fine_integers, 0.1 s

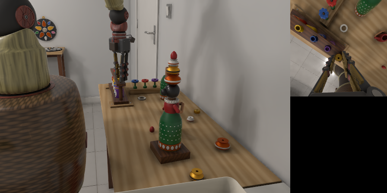R 358 425 143, 0 0 -100, 64 -77 0, 26. Camera 238 -721 450, 19 92 -34, 98 -20 1
35791,42520,14254,-29533,-10648,-2,2611

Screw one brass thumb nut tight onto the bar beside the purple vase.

35871,42515,13874,-29530,-10649,0,1655
